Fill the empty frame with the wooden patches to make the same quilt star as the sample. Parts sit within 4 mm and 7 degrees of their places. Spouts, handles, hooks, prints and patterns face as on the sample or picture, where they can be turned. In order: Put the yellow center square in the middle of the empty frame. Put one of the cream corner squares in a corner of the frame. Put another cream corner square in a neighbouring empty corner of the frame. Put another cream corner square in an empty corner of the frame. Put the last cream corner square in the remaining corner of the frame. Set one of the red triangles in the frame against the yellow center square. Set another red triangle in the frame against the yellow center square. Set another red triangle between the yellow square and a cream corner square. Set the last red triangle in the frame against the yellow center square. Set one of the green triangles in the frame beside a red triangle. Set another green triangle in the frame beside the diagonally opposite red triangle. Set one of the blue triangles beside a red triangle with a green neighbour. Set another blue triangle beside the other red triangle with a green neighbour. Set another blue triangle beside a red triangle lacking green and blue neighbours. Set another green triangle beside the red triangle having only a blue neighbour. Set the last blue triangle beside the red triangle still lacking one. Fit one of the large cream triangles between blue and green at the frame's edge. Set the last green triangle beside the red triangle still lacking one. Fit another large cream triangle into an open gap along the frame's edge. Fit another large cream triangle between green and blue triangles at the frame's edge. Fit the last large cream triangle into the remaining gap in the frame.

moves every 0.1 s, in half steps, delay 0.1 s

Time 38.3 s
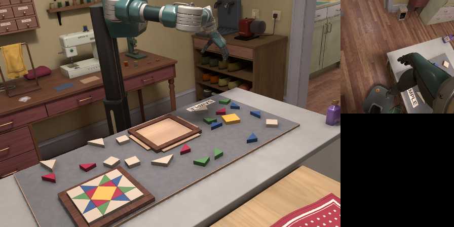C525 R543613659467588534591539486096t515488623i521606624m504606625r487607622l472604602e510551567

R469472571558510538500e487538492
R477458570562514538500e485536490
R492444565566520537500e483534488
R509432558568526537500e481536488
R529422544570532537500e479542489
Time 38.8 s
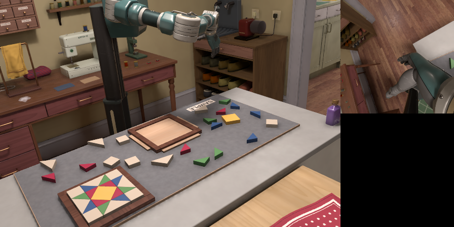C525 R536603677450545574572569507096t515488623i521606624m504606625r487607622l472604602e507559565

R551416529572540539500e477542489
R572416507572548539500e473546489
R593424482570554539500e471546488
R610438456567560541500e471544490
R624458429563568544500e469544490
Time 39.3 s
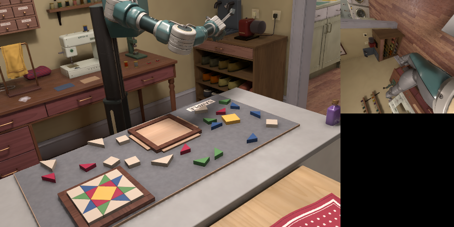C525 R551580683479477595553579531096t515488623i521606624m504606625r487607622l472604602e501570562

R631484402558572548500e467544490
R628514377552576549500
R621548356546578554500
R603582342541580560500e465540493
R578612332536578563500e462542495
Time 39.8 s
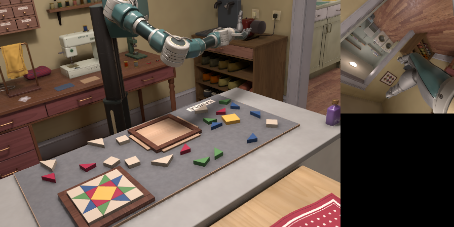C525 R588577655552442563542581540096t515488623i521606624m504606625r487607622l472604602e493579559

R547640333532576569500e460540495
R523646332527574570500e467530494
R506638327527574572500e475520493
R494616322528574568500e485508492
R479594332530570566500e493498493
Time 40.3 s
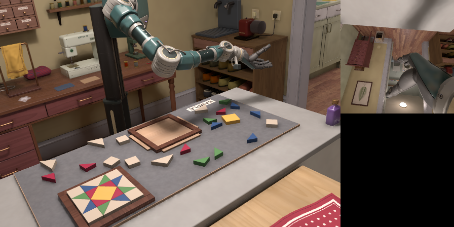C525 R602608613597476504521589541096t515488623i521606624m504606625r487607622l472604602e484588556

R458584352532566567500e497496494
R439574379534558565500e497496494
R425566406536550563500e497496494
R418554433539544561500e499496496
R415540457539536557500e501496496
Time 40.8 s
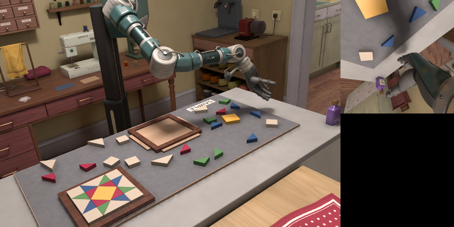C525 R591636570575544451495578562096t515488623i521606624m504606625r487607622l472604602e482587554

R416526475540530553500e501496496
R421514490540524549500e501496496
R427504501541518543500e500496498
R434492508540514537500e500498498
R442484511538510533500
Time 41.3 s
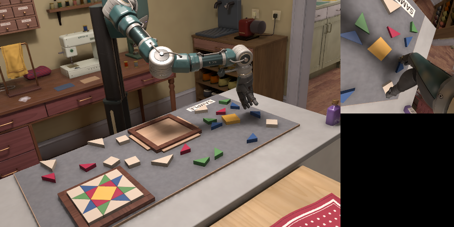C525 R570644563536583458484550585096t515488623i521606624m504606625r487607622l472604602e480587552

R450482514535508529500
R458478513531504524500
R464476512528502520500
R470478510524502515500
R475480509521502513500
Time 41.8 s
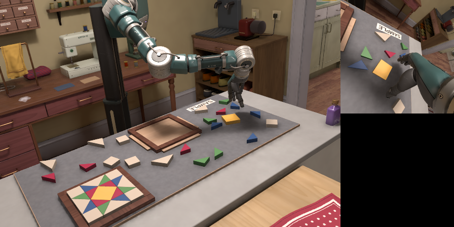C525 R555640566508599487481514597096t515488623i521606624m504606625r487607622l472604602e479586551

R479484505515500510500
R487488504509500505500
R493494505506500503500
hold
hold
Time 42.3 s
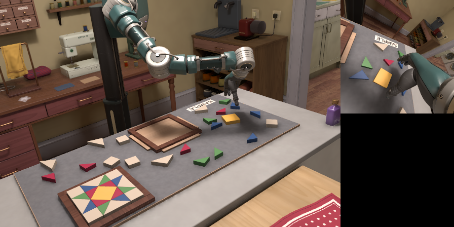C525 R551637568500600500481500598096t515488623i521606624m504606625r487607622l472604602e479586551

hold
R498498502
hold
R496496503
hold
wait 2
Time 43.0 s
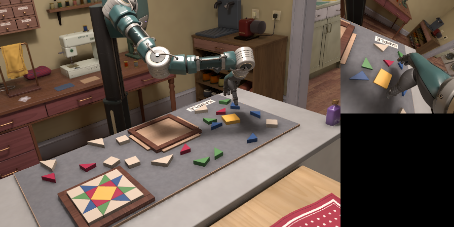C525 R550637568500600500481500598096t515488623i521606624m504606625r487607622l472604602e479586551

hold
Ri499500500m500490500r500497501
Ri497500500m500466493r500476499l501488505
Ri495500500m501445471r501442481l504457504
Ri495500500m502451457r502440455l507437481
Rm502473461r503461449l506450456
Rm501492479l503477457
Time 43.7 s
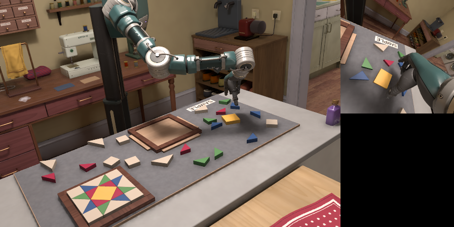C525 R551637568500600500481500598074t515488623i516605624m505548591r489544591l477549597e479586551

Rm500498493r501499488l500498475
Rm500499495r500500497l500500494
Rr500501496l500501496
hold
Rr500500498l501500498
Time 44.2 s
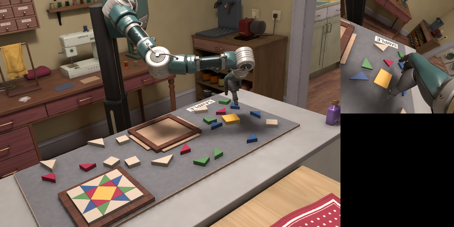C525 R551637568500600500481500598072t515488623i515605624m506543575r490540567l478539561e479586551

Rl501500500
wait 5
R496506501t500504501i500490502
R492516499t500510501i500484501
R490530499t500511501i500485498
R492540499t500512500i500495500
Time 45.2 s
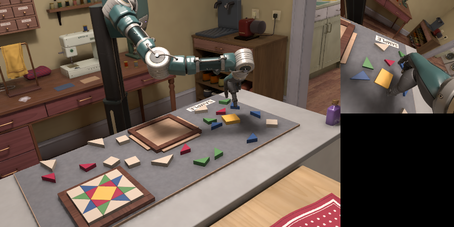C525 R550638567500600500481500598063t515492624i515596625m506543575r490540566l479539560e478587551

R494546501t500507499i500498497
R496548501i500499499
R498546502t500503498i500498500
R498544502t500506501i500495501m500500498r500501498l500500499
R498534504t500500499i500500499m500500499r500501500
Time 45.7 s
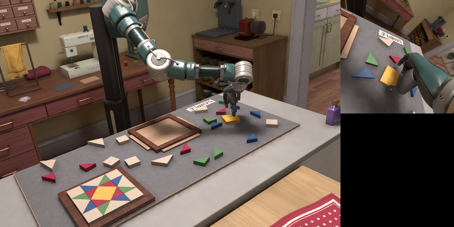C525 R549651567500600500481500598046t515505623i515588624m506543575r490540566l479539560e479590554

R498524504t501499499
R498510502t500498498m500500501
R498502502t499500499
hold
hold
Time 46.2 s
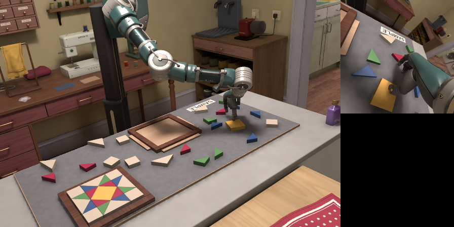C525 R549656567500600500481500598045t515506622i515588622m506543574r490541566l479539559e479591555

hold
hold
R498490500500508500500
R499484496500516500500
R500484488500528500500
R500488486500536500500
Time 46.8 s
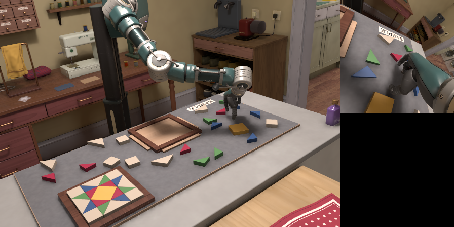C525 R549654566500600500484500599045t515506622i515588622m506543574r490541566l479539559e478591554

R502492482500540500500
R502494482500540500500
R502494482500540500500
R502496482500540500500
R502496482500540500500
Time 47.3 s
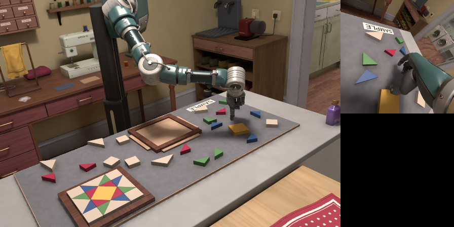C525 R550652561500600500520500598045t515506622i515588622m506543574r490541566l479539559e470593550

R501496480498540500500
R501498480498540500500e468500486
R501500480500540500500
R502498482500540500500
R502500482500540500500
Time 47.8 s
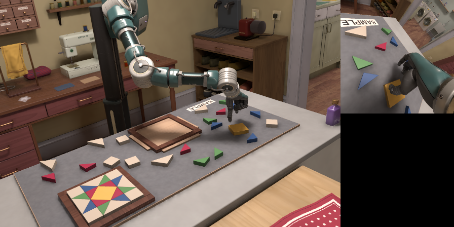C525 R551652555500600500553500585045t515506622i515588622m506543574r490541566l479539559e462593547

R502498482498540498500
R503500480498540500500
R503500480500540500500
R502502482500540500500
R500504482500540500500
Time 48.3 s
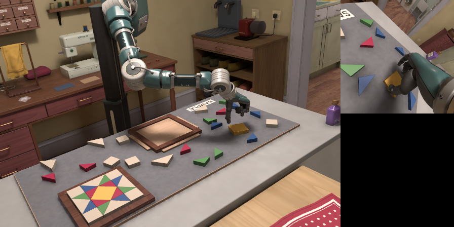C525 R552652550500600500580500561045t515506622i515588622m506543574r490541566l479539559e455594546

R502502482498540498500
R502506482498542500500
R502508486500540500500
R499512490500530500500
R499512496500518500500
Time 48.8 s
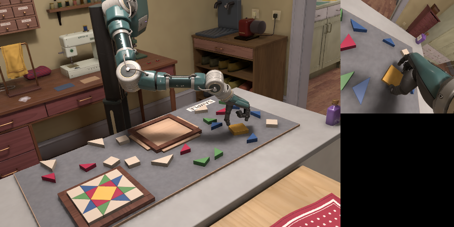C525 R553654545500600500596500528045t515506622i515588622m506543574r490541566l479539559e450596546

R498508498500510500500
hold
hold
hold
R499504504498498500500
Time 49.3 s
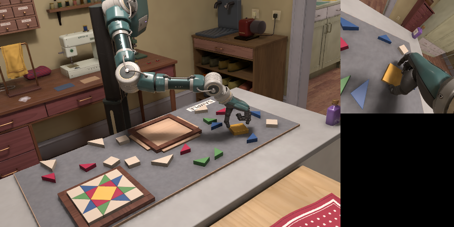C525 R553656544500600501598500519045t515506622i515588622m506543574r490541566l479539559e449597546

R499510504
R499516504500498500500
R500518502
R500516502
R499512504
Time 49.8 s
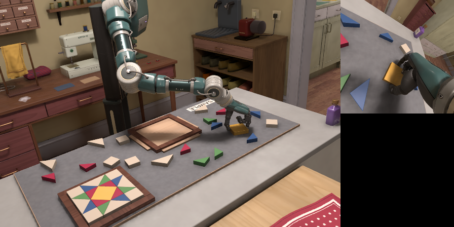C525 R553659544500600500598500521045t515506622i515588622m506543574r490541566l479539559e450598547

hold
hold
R498498502
Rt500502495i500495492
Rt500504493
Rt500505491i500496492
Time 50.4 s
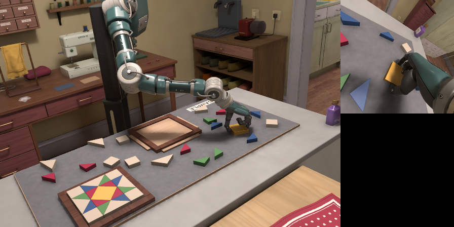C525 R553661544500600500598500521042t515507619i515584618m506543574r490541566l479539559e450598548

Rt500504498i500499501
Rt500504503i500495503m500500498r500500498l500500499
Ri500493503m500500497r500500497l500500497
Rt501505501i501492498m500500497
Rt501506498m500500497r500500497
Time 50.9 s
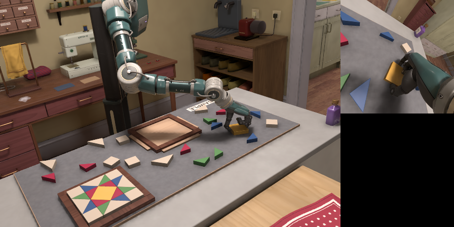C525 R553661544500600500598500521040t515508618i515583617m506543572r490541564l479539557e450598548

Rt500507497m500500497r500500497l501501498
Rm500500497l501501498
Rt499506499m500500497r500500497l501501498
R498494502
R498488502m500500497r500501497l500501498
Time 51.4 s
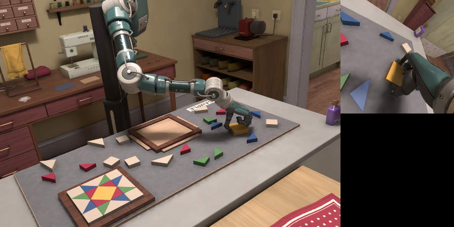C525 R553661544500600500598500521040t515509616i515584615m506544568r490541560l479540554e450598548

R489476505
R475466507500504500500
R451460508500508500500
R424466511500510500500
R404474512500512500500
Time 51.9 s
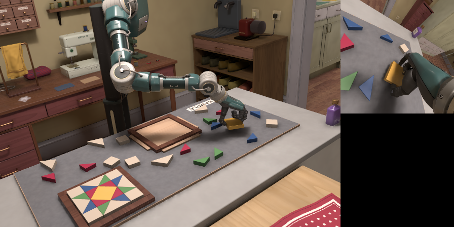C525 R547654544500600500599500517040t514509616i515583615m506544565r491541558l479541552e444596545

R393480515500514500500
R387484516500514500500
R385490518500512500500
R385494518500512502500
R387496518500512502500
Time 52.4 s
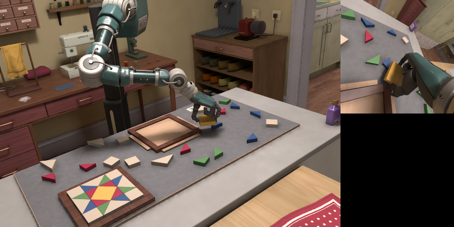C525 R519650547501600500600499506040t514509616i515583615m506544565r491541558l479541552e417585539

R385500518500512502500
R385502518502512500500
R387506516502512502500
R395508515500512502500
R410510513498512502500t501507500m500501499r499501499
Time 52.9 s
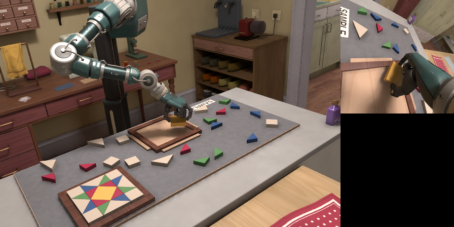C525 R490650550500600501600500495040t514509616i515583615m506544565r491541558l479541552e392572544

R428512509500514502500
R453516508500512502500
R477518505500508500500
R491514505
hold
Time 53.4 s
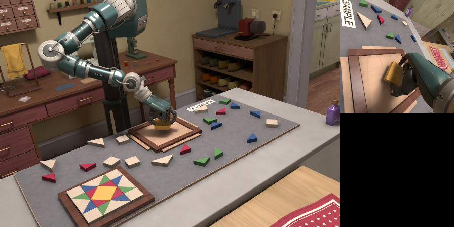C525 R477653552500600500599500485040t515509616i515583615m506545564r490542557l479541552e377572557

R500502502500500502500
hold
hold
R504502502
R503504504500502500500
